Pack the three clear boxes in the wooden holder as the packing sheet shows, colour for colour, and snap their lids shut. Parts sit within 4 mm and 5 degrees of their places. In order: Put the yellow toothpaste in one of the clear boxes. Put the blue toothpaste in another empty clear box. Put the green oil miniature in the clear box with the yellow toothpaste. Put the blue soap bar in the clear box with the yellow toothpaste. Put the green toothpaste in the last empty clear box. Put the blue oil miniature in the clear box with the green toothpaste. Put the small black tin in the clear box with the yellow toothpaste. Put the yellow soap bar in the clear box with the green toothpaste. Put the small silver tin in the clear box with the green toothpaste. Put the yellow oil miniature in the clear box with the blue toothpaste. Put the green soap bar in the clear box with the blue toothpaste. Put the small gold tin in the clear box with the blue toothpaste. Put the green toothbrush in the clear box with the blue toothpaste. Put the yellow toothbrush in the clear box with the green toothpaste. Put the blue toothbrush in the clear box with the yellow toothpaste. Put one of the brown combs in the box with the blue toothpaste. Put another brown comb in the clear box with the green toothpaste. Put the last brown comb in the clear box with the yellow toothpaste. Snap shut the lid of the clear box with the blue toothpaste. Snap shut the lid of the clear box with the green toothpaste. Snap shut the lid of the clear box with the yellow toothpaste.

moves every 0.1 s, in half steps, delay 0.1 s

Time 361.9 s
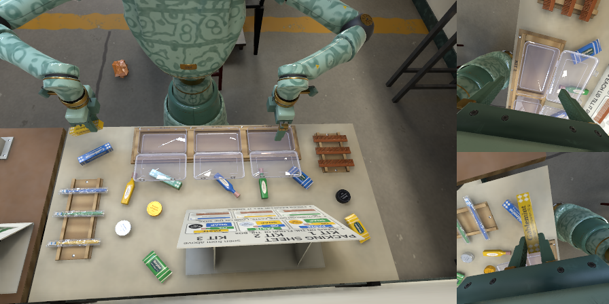C564 R405694365500600500496500600023e347637409 L549694372500600500504500400110e602639421

hold
hold
R544490494485486504500 L462476486514482502500
R587480492469470509500 L425452474528464504460
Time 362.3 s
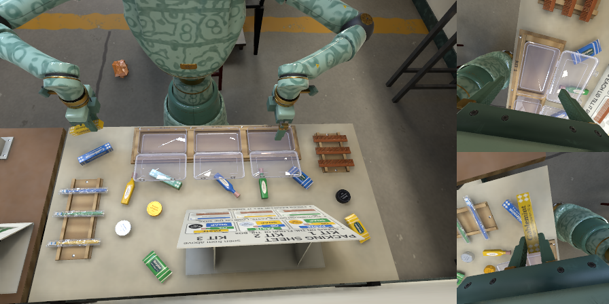C564 R408693365499600496493504600023e348638407 L546692372499600504510504401110e600639417

R606480487460464508500 L406450463535458506460
R607484486462464504500 L401460460534458509460
R610486489463464501500 L394472460533456513476
R613488489460464498500 L391482460532456516500
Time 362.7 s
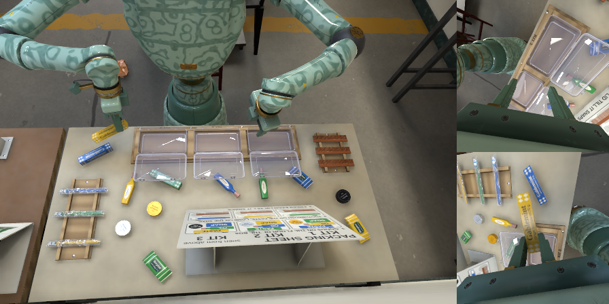C564 R431690361499595469466529589023e361643394 L525683363489596527539529413048e585634397

R613494489461464495500 L391490460530458520500
R615496490461464495500 L390494456529456521500
R615496492461466492500 L389498454525456523500
R617496491463464488500 L388500452524456525500
